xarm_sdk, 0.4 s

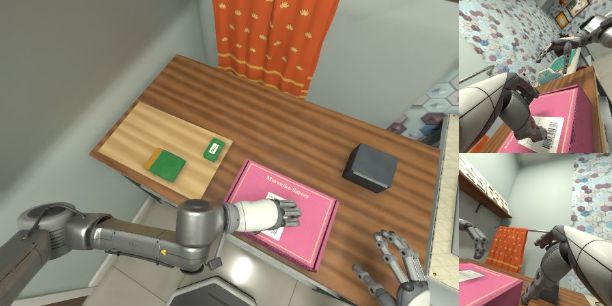R 534 -215 167, 60 65 -46, 58 3 81, 104, tips 9 -10 133, 25 109 136, 7 113 136, -11 113 131. L 512 -13 136, 28 -38 -88, -53 70 -47, 67, tips 11 -7 134, 25 -90 135, 6 -90 135, -11 -90 131. Base. Camera 385 38 729, 37 24 -90, 47 -88 -4
right.set_servo_cartesian([533.9, -215.1, 167.0, 119.6, -21.2, 125.8])
right.set_gripper_position(850)
right.move_thumb(8.8, -9.7, 133.1)
right.move_index(24.6, 108.9, 135.9)
right.move_middle(6.5, 112.8, 135.5)
right.move_ring(-10.9, 113.1, 130.9)
left.set_servo_cartesian([512.1, -13.1, 135.7, -152.0, -0.2, -143.0])
left.set_gripper_position(547)
left.move_thumb(11.4, -6.7, 134.1)
left.move_index(25.0, -89.5, 135.4)
left.move_middle(6.3, -89.7, 135.3)
left.move_ring(-11.1, -90.2, 131.4)
base.move(0.0, 0.0, 0.0)

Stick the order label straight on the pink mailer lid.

right.set_servo_cartesian([533.0, -214.4, 167.5, 119.6, -21.1, 125.8])
right.move_thumb(8.6, -9.5, 133.3)
right.move_index(24.8, 112.2, 135.2)
right.move_middle(6.5, 112.9, 135.6)
right.move_ring(-10.9, 112.5, 131.3)
left.set_servo_cartesian([520.1, 75.2, 155.8, -148.8, -1.4, -129.5])
left.set_gripper_position(773)
left.move_thumb(9.4, 5.5, 133.6)
left.move_index(25.0, -107.7, 135.5)
left.move_middle(6.3, -107.7, 135.4)
left.move_ring(-11.1, -108.3, 131.5)
base.move(0.1, 0.0, 0.0)
